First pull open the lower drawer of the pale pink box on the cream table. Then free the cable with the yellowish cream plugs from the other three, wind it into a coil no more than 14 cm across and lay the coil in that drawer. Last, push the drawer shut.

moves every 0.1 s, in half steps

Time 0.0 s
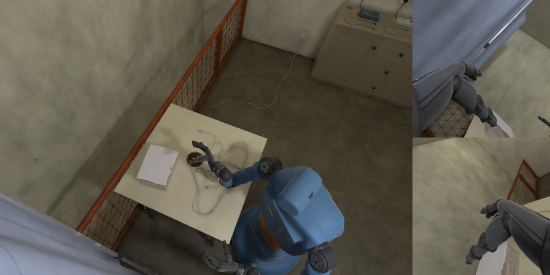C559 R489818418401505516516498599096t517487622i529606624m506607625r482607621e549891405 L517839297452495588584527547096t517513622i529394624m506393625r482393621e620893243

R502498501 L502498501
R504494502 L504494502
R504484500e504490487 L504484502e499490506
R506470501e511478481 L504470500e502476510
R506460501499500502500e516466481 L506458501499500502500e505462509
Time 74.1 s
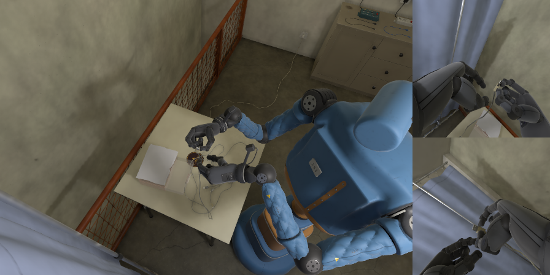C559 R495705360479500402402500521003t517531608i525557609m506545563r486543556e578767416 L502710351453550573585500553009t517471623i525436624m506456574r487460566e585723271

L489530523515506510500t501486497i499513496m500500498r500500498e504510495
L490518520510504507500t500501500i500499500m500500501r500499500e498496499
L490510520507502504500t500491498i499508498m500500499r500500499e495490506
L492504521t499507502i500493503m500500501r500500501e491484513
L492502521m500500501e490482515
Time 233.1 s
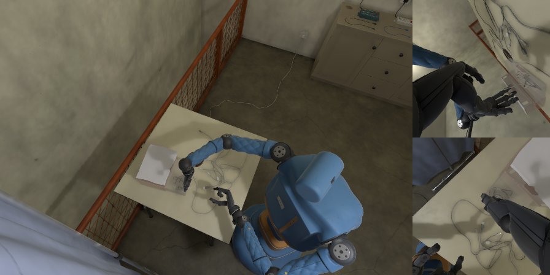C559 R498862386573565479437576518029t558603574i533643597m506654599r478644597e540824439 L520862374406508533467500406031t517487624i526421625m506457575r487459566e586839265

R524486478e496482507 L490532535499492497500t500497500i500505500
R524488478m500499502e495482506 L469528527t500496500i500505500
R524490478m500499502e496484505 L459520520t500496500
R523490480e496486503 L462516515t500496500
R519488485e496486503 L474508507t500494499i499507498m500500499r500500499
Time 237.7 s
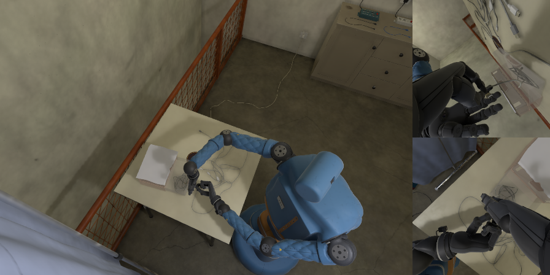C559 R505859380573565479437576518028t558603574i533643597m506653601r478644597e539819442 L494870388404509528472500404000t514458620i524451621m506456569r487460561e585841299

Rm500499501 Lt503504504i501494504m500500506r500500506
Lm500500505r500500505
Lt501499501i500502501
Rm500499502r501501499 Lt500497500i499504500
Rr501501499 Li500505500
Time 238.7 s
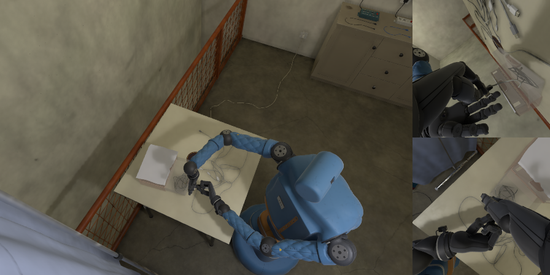C559 R505859380573565479437576518028t558603574i533643597m506652602r478645597e539819442 L494870388404509528472500404000t512451621i523455622m506456571r487460563e585841299

R503496499r501501500 Lt504501500i500499500
R504486497r501500500 L510496498t503503500i500497501m500501499r500500499
R504476495r501500500e495486497 L515498496t502508501i500493502m500500502r500500503
R505470494r501500499e494480499 L516500494t502512502i501489503m500500505r500500505
R507470495m500501499r500502497e494480499 L516500494r500500505
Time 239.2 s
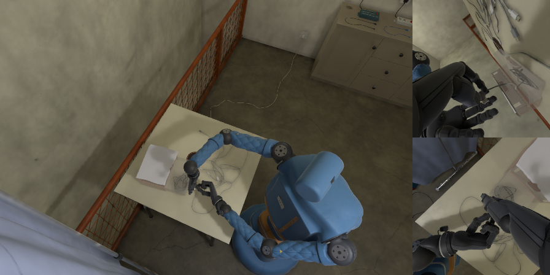C559 R505855379573565479437576518027t558603574i533643597m506652602r478642600e539816442 L497870388404509528472500404000t514461622i524445625m506456573r487460565e586843297

R510472494r500502496e494482499 L512504493t502512501i501489501
R512474493r500503495e496482500 L510506494t502512501i501489500
R513474491r500503495e496484500 L507504495i501492500
R514476489r500503495e496486498 Lt501504501
R511484492r500503494e498492499
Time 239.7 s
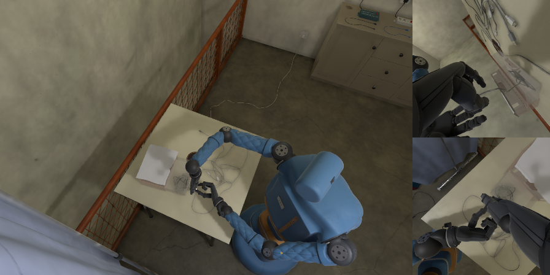C559 R508849377573565479437576518028t558603574i533643597m506653602r478643599e538811443 L498872387404509528472500404013t516474623i525433625m506456575r487460567e587845295

Rr500503494 L503496499
Rr500503494 Lt501499500i500501499
Rr500503494
Rr500502494
Rr500503493 L503496499
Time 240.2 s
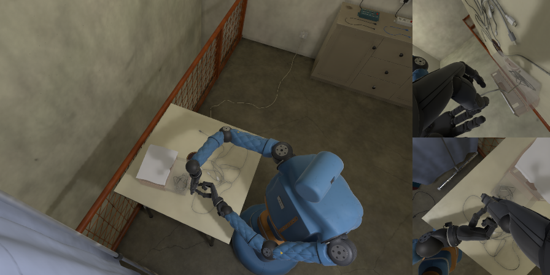C559 R508849377573565479437576518028t558603574i533643597m506653601r478645596e538811443 L498872387404509528472500404011t517473624i525434624m506456575r487460567e587845295

Rr500502494 L499496502
Rr500502495 L493496505
Rr500502497 L490498506
Rr501501498 L492498507
Rm500499502r501501499 L496498503
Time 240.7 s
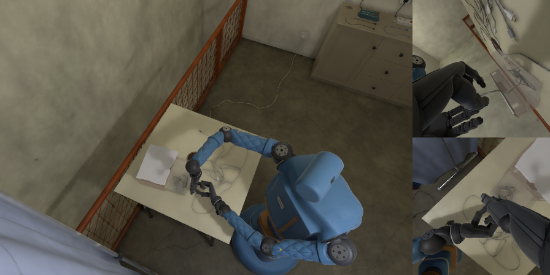C559 R508849377573565479438576518028t558603574i533643597m506654600r478646592e538811443 L495872389404509528472500404011t517473624i525434624m506456575r487460567e586843299

Rm500498502r501501500
Rm500498502r501501501
Rm500498502r501500501 L504496497t500498500
Rr501500501 Lt500495500i500503500
Rr501500501
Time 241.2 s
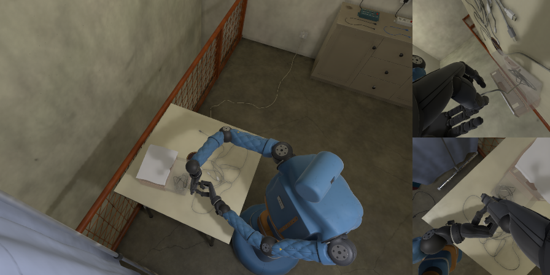C559 R508849377573565479438576518028t558603574i533643597m506652602r478646593e538811443 L495872389404509528472500404008t517470624i525436625m506456575r487460567e586842300

Rr501500502 Lt500496500i500503500
Rr501499502 Lt500496500i500503500
Rr501499501 Lt500496500i500503500
Rm500500499r501498503 Lt500496500i500504500
Rr501499502 Lt500496500i500504500
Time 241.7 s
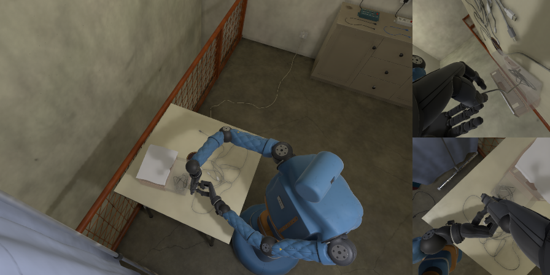C559 R508849377573565479438576518027t558603574i533643597m506652602r478645596e538811443 L495872388404509528472500404000t517464624i525441625m506456575r487460567e586842300

Rm500501499r501499502 Lt500496500i500504500
Rr501499501 Lt500496500i500504500
Rr501499501 Lt500496500i500504500
Rr501500500 Lt500496500i500504500
Rm500499501r501501499 Lt500495500i500505500
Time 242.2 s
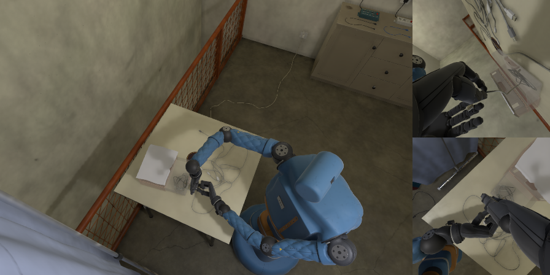C559 R508849377573565479438576518028t558603574i533643597m506653601r478643598e538811443 L495872388404509528472500404000t517460624i524445625m506456575r487460567e586842300

Rr501501499 Lt500494500i500505500
Rr501501499 Li499506498
Rr501501499 Lt500495499i500504499
Rr501501499 Lt502484494i499514494m500500499r500500499
Rr501500500 Lt504472488i498526487m500500497r500500497
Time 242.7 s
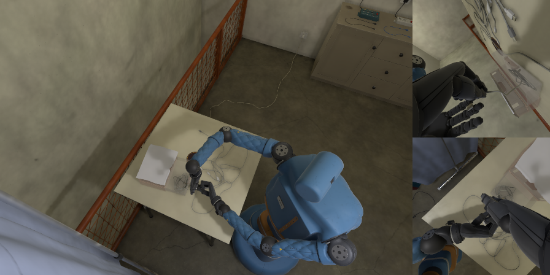C559 R508849377573565479438576518028t558603574i533643597m506653602r478644597e538811443 L495872388404509528472500404000t515455624i524449625m506456574r487460566e586842300

Rr501500500 Lt506464480i497535478
Rr501500500 Lt508466482m500500497r500500497
Rr501501499 Lt509471484i498526483m500500497r500500497
Rr501501499 Li498521485m500500497r500500497
Rr501501499 Lm500500497r500500497
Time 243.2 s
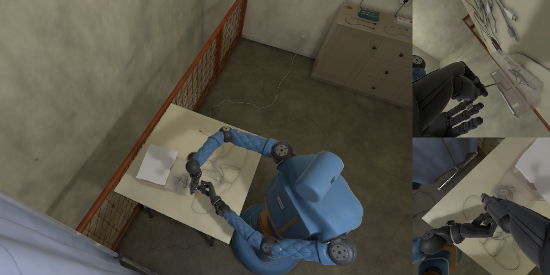C559 R508849377573565479437576518028t558603574i533643597m506653602r478644597e538811443 L495872388404509528472500404000t512447620i523461620m506453571r487460561e586842300

Rm500501500r501500500 Lm500500497r500500497
Rr501500500 Lt509475486m500500497
Rr501500500 Li498520486m500500497r500499498
Rm500498502r501500499 Lr500499498
Rm500497503r501501499
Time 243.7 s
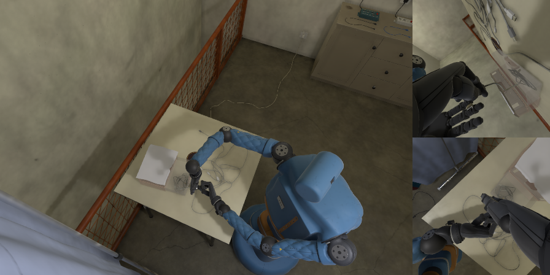C559 R508849377573565479438576518028t558603574i533643597m506653602r478643597e538811443 L495872388404509528472500404000t512446620i523461620m506451570r487459558e586842300

Rm500498502r501501499 Lm500501498r500499499
Rm500501499r501500500
Rr501500499 Lr500499499
Rm500501498r501501499 Lm500501498
Rm500501498r501500500
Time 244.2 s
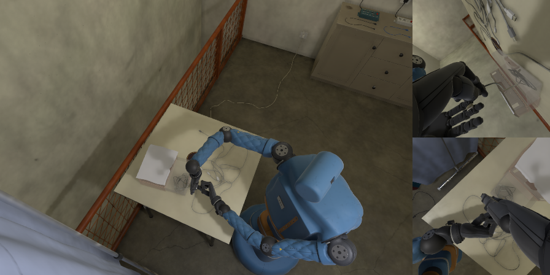C559 R508849377573565479438576518028t558603574i533643597m506653601r478644596e538811443 L495872388404509528472500404000t512446620i523461620m506451570r486458556e586842300

Rm500500499r501500501
Rm500500501r501500500
Rr501501500
Rr501501499
Rm500499500r501500499
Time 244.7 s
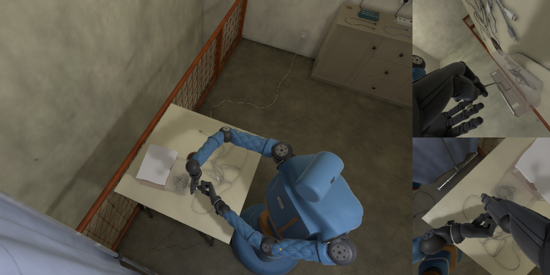C559 R508849377573565479438576518028t558603574i533643597m506654601r478644598e538811443 L495872388404509528472500404000t511446620i523461620m506451570r486458556e586842300

Rr501497503
Rm500501498r501502497
Rm500501498r500504495
Rm500503496r500505494
Rm500502497r500504494
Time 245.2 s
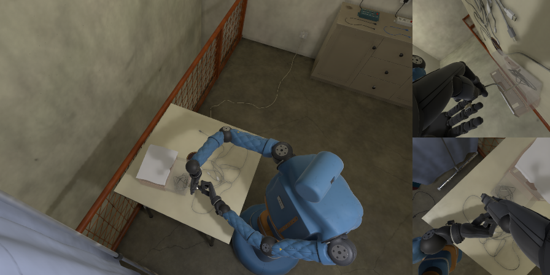C559 R508849377573565479438576518027t558603574i533643597m506651604r478643599e538811443 L495872388404509528472500404000t511446620i523461620m506451570r486458556e586842300

Rr500503494
Rm500502496r500503494
Rm500502496r501502495
Rm500502495r501501497
Rr501501498 L508498497t509480489i499517488m500501499r500500501
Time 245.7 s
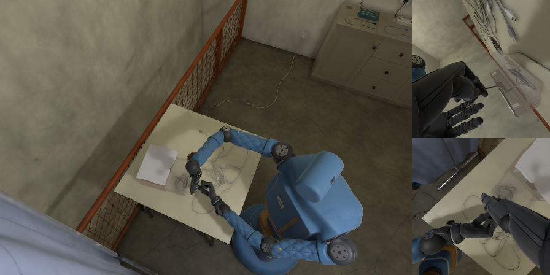C559 R508849377573565479438576518028t558603574i533643597m506653602r478645594e538811443 L495872388404509528472500404000t512446620i523461620m506451570r486458556e586842300

Rm500499499r501501499 L516504494t505497498i500501498m500502500r500501504
Rm500500498r501501499 L522508491t501520503i502479505m500504503r500500507
Rr501501500 L527510491t504529504i503470505m500505505r500500507
Rm500501498r501500501 L527510491t503527504r500501506
Rm500501500r501500501 L524508492t504519502
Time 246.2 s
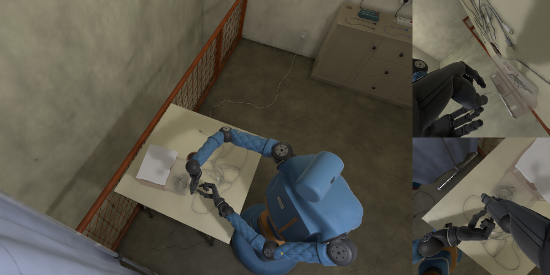C559 R508849377573565479438576518028t558603574i533643597m506653598r478646594e538811443 L500875387404509528472500404011t515472623i525433625m506456575r487459565e589848295

Rr501500501 L519506494r500501502
Rm500499503r501500501 L512502497
Rm500499502r501499501 Lt501501500
Rm500499502r501499502
Rm500499502r501500501
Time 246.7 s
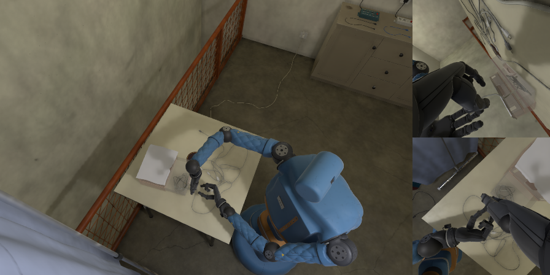C559 R508849377573565479438576518028t558603574i533643597m506653601r478645596e538811443 L502876386404509528472500404017t517477623i526431625m506456575r487459566e591850294

Rr501500501
Rm500499502r501499501 Lt500501501i500498501m500500501
Rm500500501r501499501 Lt500508501i501489502m500499511r500501505
Rr501500500 Lt500521502i502478502m500488532r500499524
Rm500501499r501501500 Lt500529499i503470498m500460545r499473549
